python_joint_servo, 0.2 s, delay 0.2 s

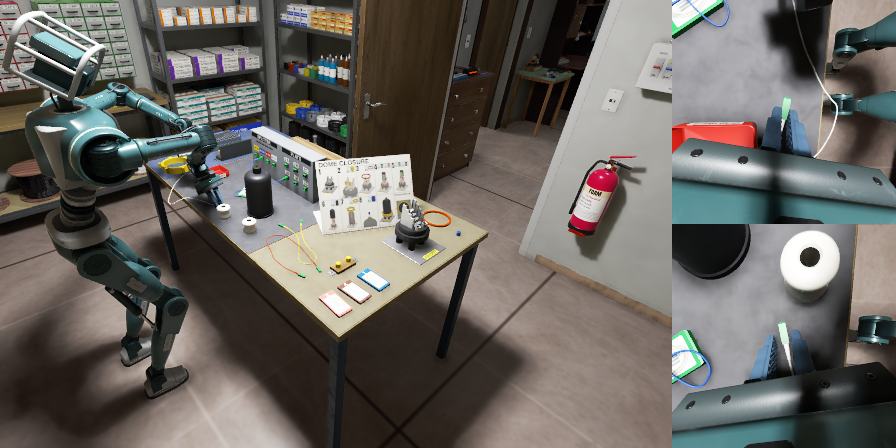R joints 89 1 -127 82 -97 81 159, 447 -79 18, 13 -47 -87, -96 -27 1, 20. L joints 95 42 -116 97 -71 54 -55, 457 137 95, -6 -35 -94, -98 18 0, 8. Torso joints 417. Base. Camera -190 -1472 884, 58 60 -55, 73 -68 3
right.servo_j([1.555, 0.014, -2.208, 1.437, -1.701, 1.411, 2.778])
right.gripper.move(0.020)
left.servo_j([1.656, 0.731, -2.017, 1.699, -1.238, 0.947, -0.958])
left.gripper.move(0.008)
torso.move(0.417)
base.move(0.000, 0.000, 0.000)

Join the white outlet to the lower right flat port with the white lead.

right.servo_j([1.552, 0.016, -2.211, 1.436, -1.705, 1.408, 2.777])
right.gripper.move(0.000)
left.gripper.move(0.000)
